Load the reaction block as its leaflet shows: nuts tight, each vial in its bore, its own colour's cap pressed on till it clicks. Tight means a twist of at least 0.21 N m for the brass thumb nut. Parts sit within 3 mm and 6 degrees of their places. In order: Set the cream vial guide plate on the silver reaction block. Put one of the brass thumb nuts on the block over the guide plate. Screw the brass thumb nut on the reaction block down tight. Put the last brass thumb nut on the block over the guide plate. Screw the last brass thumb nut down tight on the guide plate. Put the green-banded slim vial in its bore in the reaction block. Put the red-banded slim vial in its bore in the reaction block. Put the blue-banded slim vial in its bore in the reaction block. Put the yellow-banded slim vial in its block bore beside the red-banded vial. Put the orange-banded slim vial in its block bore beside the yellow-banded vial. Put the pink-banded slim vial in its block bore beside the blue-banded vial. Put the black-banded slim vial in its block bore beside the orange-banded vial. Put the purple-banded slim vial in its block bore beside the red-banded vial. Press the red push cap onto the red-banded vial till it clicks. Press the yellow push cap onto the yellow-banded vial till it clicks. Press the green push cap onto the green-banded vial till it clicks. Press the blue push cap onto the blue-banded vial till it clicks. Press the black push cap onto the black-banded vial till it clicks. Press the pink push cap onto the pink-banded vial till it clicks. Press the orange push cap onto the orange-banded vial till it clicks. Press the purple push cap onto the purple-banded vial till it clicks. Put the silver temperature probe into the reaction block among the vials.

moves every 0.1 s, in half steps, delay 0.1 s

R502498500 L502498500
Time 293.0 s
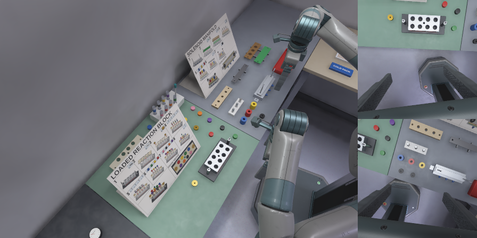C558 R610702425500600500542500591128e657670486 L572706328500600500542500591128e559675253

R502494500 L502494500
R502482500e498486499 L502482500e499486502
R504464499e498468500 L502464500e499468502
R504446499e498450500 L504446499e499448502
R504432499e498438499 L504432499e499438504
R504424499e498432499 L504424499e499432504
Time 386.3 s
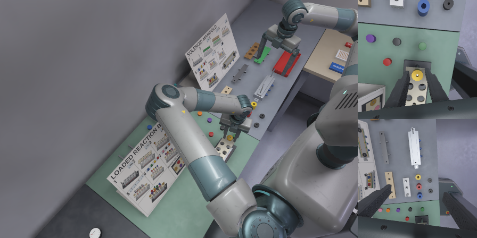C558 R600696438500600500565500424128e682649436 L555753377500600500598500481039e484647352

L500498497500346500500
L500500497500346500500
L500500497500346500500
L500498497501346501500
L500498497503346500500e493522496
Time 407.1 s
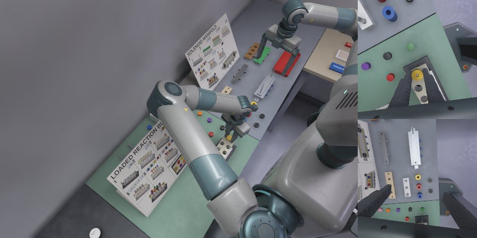C558 R600696438500600500565500424128e682649436 L555754376500600500558500418038e486644353

hold
L500482497
L500454497
L493432504501494501500
L479426516501482501500e483446480
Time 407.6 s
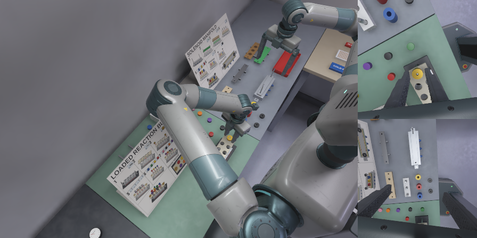C558 R600696438500600500565500424128e682649436 L555749377500600500558500418038e485641352

L464438529500470500503e481456479
L451460542500460500500
L444478549500454500495
L439490555500450500500
L437496553500448500500
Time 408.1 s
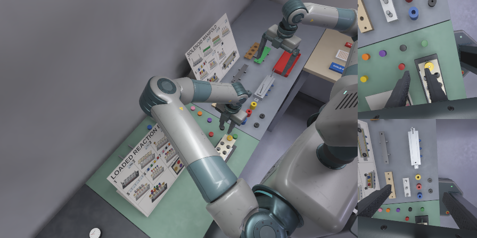C558 R600696438500600500565500424128e682649436 L546741385500600500576500435036e481635348

L437498553500448500500
L437498553501448499500
L437496553503448500500
L436496555501448501503
L436496555501448501500e493506496
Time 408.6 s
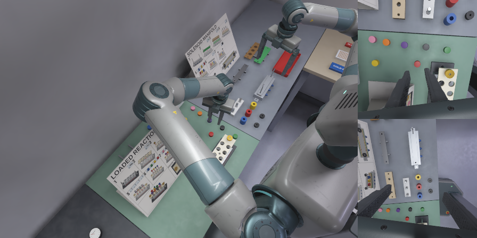C558 R600696438500600500565500424128e682649436 L534741396500600500594500466036e476637345

L437498556500450500500e496510499
L439498555500450500495e497512500
L439496555501450499500e499512501
L439496555501448501500e500516503
L437496553501448501500e504516507
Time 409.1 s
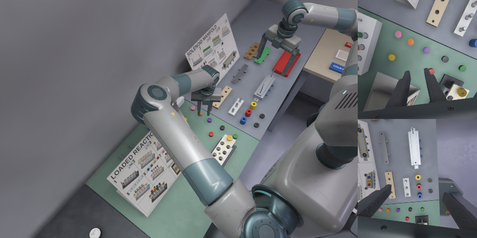C558 R600696438500600500565500424128e682649436 L522741407500600500600500499034e475638345

L437496553501448501500e506518508
L436496555501448501500e507516507
L437496556503448500503e510522513
L437498556503448500500e514520514
L439498555501448499494e516526515
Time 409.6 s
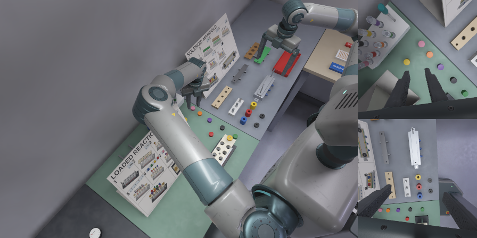C558 R600696438500600500565500424128e682649436 L510741418500600500594500534037e476641346

L437496553500450500500
L437496553501450501500
L439496555501448501500
L440496553501448501500
L439496555501448501500
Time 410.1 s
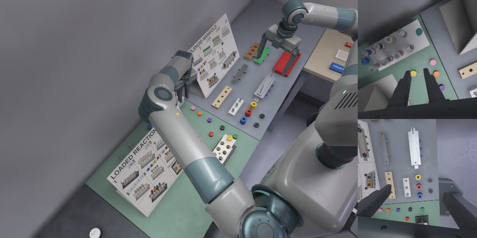C558 R600696438500600500565500424128e682649436 L498741429500600500577500564032e480647350

L437496553501450501500
L448496545501458501503
L465496527501472501500
L483496512501486501495
L494498500
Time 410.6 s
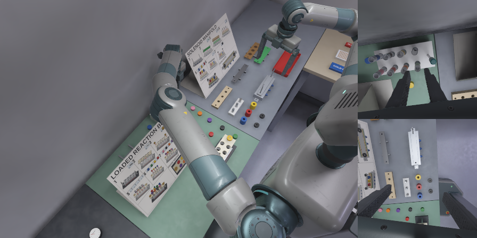C558 R600696438500600500565500424128e682649436 L489740438500600500558500581030e487652354

hold
hold
hold
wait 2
L501516496
L503534497
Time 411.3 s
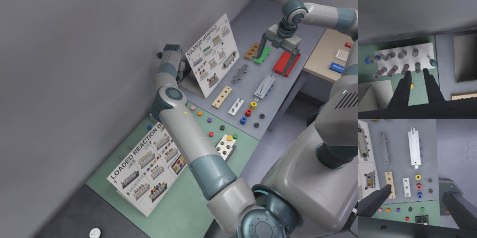C558 R600696438500600500565500424128e682649436 L489740438500600500558500582030e487652354

L503550497
L503556497
L501554499
L500548497
L501534496
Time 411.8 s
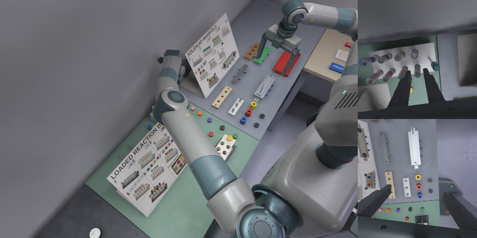C558 R600696438500600500565500424128e682649436 L489750438500600500558500582030e490660355

hold
L501506496501500499500
L501500496501498499470
hold
hold
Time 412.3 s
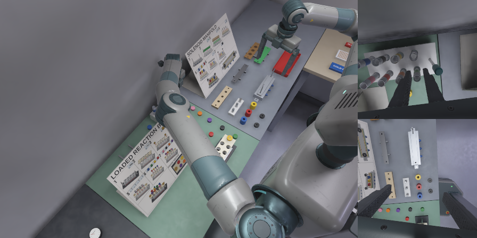C558 R600696438500600500565500424128e682649436 L489753438500600500558500582017e490662355

L500498494500500500500
L500492494
L500466494
L501432496
L501396493
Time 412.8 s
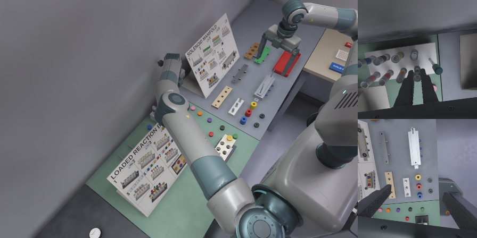C558 R600696438500600500565500424128e682649436 L489750438500600500557500582016e489659355

L507374487e484416490
L522380463500498500500e466400475
L541398434500494500500
L562430404499492499500
L575458386499490499500
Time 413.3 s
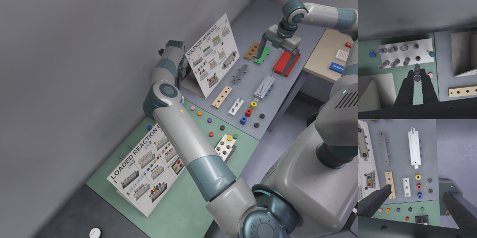C558 R600696438500600500565500424128e682649435 L494730431499600501556499583016e480639348

L583476374499488499500
L587486370499488499500e465430452
L590488370497488497500e475432457
L589490369497488497500e485436463
L589490369497488497500
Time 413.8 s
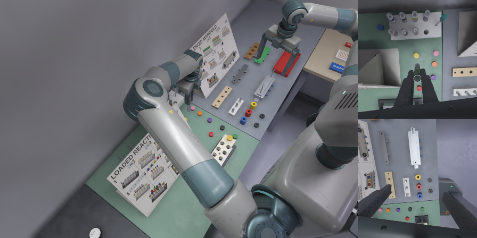C558 R600696438500600500565500424128e682649435 L510726408499600501549499587016e473624338

L589492369499488499500
L587490370499488499500
L587490370499488499500e512448484
L589490371499488499500e521448490
L589492371497488497500e530448495
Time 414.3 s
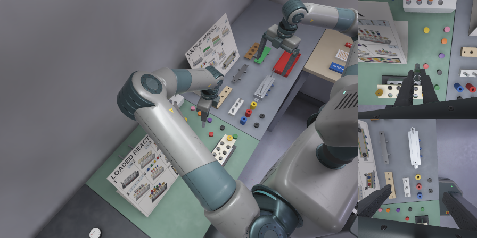C558 R600696438500600500565500424128e682649436 L527724383499600501542499591016e474612334

L584492379499490499500
L576492387499490499500
L555494417
hold
L514498477
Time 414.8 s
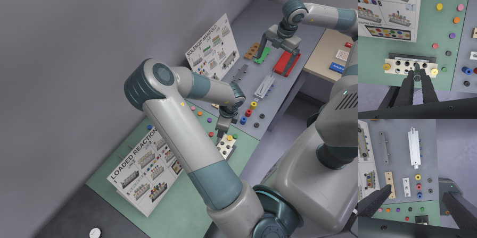C558 R600696438500600500565500424128e682649436 L540723365499600501537499593016e480604334

hold
hold
hold
hold
hold
L500526497
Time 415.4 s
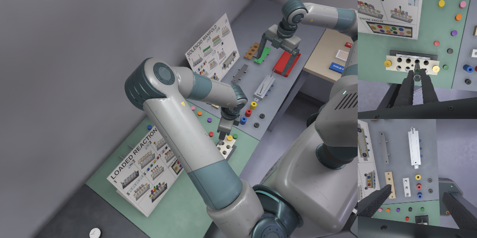C558 R600696438500600500565500424128e682649436 L541723364500600500537500593016e480604334

L497556497500500497500
L497578497e499558535
L499586499e502562538
L500582497e506558537
L501578496e506558534
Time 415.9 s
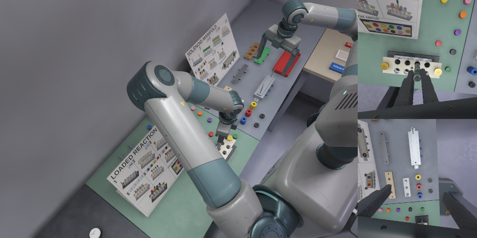C558 R600696438500600500565500424128e682649436 L540735364501600500536500593016e480613340

L501572496e506558531
L501570496e503558528
L499560496e505552524
L500548497e503542520
L500530497
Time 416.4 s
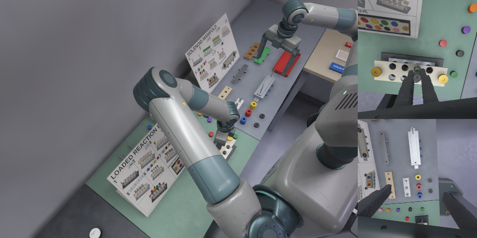C558 R600696438500600500565500424128e682649436 L540749364501600500537500593016e481624345

hold
hold
hold
hold
hold
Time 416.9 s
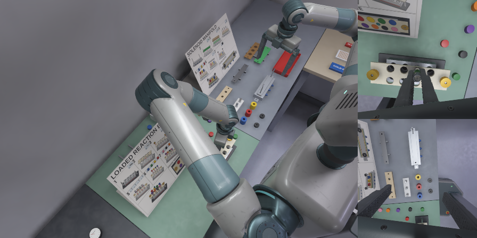C558 R600696438500600500565500424128e682649436 L541751364501600500537499593016e481625346

L500502497500500500514
L500502497500500500508
hold
hold
L500482497
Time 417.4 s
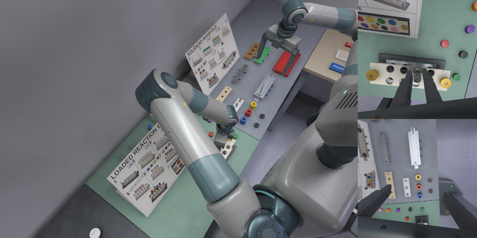C558 R600696438500600500565500424128e682649436 L541752364501600500537500593024e482625346

L500454497
L499420499
L494392503500498500500e489418456
L485388521500492500500e484422451
L470404554500482500500e482444458
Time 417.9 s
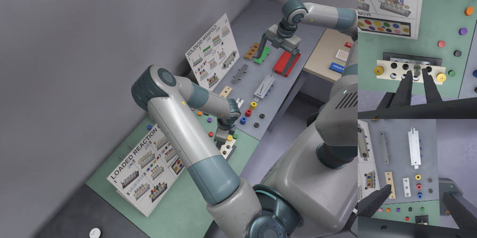C558 R600696438500600500565500424128e682649436 L540738365501600500536499593024e480614340

L453434586500474500504e480478472
L441462607499468499500e481506488
L432482616500464500500
L425492617500464500500
L418496613501462501500
